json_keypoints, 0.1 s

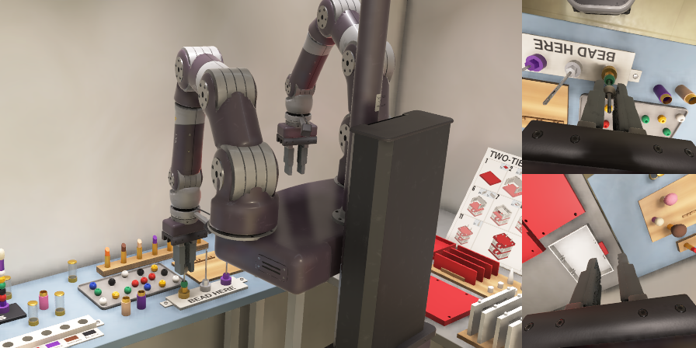R 386 -337 241, -1 0 -100, 41 91 0, 26. L 371 56 85, -1 0 -100, 14 99 0, 17. Base. Camera -883 1168 902, 64 -69 -33, -72 -69 5
{"right": {"points": [386.4, -337.7, 360.6, 376.5, -358.2, 240.6, 395.2, -316.5, 240.6]}, "left": {"points": [372.2, 55.9, 205.0, 373.7, 73.9, 85.0, 368.4, 37.7, 85.1]}, "base": [0.0, 0.0, 0.000]}

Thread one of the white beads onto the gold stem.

{"right": {"points": [386.7, -337.8, 360.5, 376.6, -358.2, 240.4, 395.4, -316.6, 240.5]}, "left": {"points": [371.9, 56.1, 187.2, 373.6, 70.8, 67.2, 369.2, 40.6, 67.3]}}
